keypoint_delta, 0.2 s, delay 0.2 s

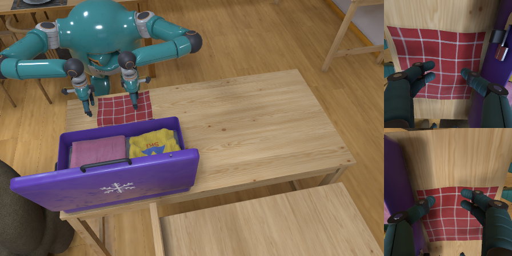R -445 993 881, -1 100 0, -21 0 98, 46, tips 0 -32 145, 12 31 147, -12 31 146. L -250 992 924, -1 100 -1, 21 -1 -98, 46, tips 0 32 146, 12 -31 146, -12 -31 146. Base. Camera 1097, 1 79 61, 100 -1 0

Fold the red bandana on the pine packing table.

R524528532500501496498501505t500500500i500500500m500501500 L534527533499501504501501496t500500500i500500500m500500500
